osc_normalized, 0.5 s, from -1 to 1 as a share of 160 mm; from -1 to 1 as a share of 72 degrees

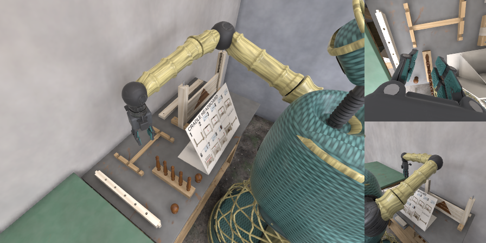R 606 286 262, 0 -1 -100, -36 -93 1, 45. Base. Camera 163 591 919, 42 -53 -74, -78 -63 2

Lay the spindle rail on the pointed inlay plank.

[-0.100, 0.633, -0.407, 0.006, -0.004, 0.182, 0.20, 0.000, 0.000, 0.000]
